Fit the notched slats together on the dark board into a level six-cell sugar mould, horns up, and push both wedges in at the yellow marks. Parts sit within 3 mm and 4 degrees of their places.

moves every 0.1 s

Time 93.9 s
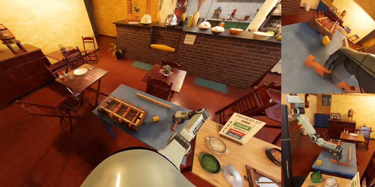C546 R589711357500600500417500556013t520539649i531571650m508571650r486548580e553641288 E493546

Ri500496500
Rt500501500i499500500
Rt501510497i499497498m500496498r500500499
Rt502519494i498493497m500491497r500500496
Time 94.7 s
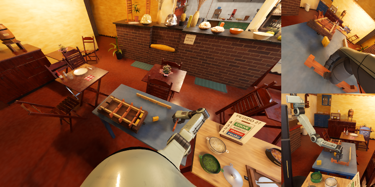C546 R588708357500600500417500556008t519543648i531570650m508570649r486549574e553641288 E493546

R493473502r500501497
R483468505r500501497
R472467507499499500500
R464467509r500501497
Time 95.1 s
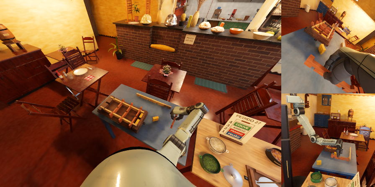C546 R579694360501600500417501555008t519543648i531570650m508570649r486550571e547645287 E493546

R459468511
R457476511
R458485511500499501500m500490495r500501498
R459493512
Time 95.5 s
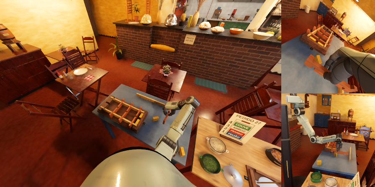C546 R563685364501600500416501555008t519543648i531570650m508570649r486551568e538650288 E493546

R458498512500499501500
R458500511
R458500511
R458500511
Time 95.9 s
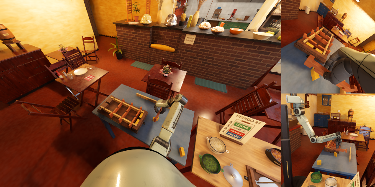C546 R542685370501600499416501554008t519542648i531570650m509570649r486551567e529653288 E493546

R458500511500499500500
R458500511
R458500511501499501500
R458500511501499501500
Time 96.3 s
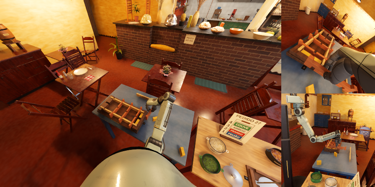C546 R525685374501600499415501553008t519542648i531570650m509570649r486551567e521655288 E493546

R459499511
R459499511
R458500511500499501500
R458500511
